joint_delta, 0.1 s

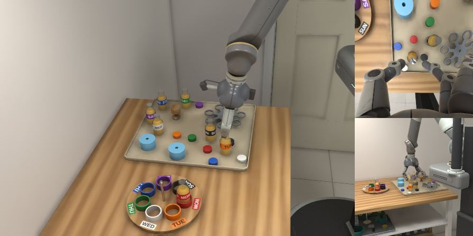R joints -27 31 -22 125 10 22 94, 529 37 121, 16 -8 -98, -24 -97 4, 42, tips 0 -34 176, 30 122 159, 0 31 178, -30 121 161. Torso joints 882. Camera 649 1055 864, 3 -82 -57, -100 2 -8

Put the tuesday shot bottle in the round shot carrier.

R499503501499501498501494t500505500i500503498m500495500r500504496
